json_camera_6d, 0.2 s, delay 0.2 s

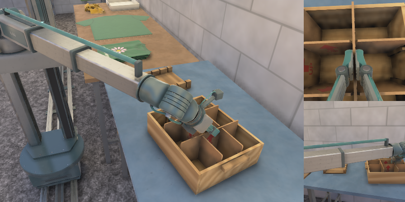R 201 97 766, 61 41 68, 46 51 -73, 3. Camera 1484, 0 -82 -57
{"arm": {"position": [0.201, 0.097, 0.766], "rotation": [0.643, -0.757, -0.117, 0.465, 0.507, -0.726], "gripper": 0.003}}

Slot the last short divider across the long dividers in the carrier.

{"arm": {"position": [0.201, 0.097, 0.765], "rotation": [0.640, -0.759, -0.119, 0.465, 0.506, -0.727], "gripper": 0.018}}
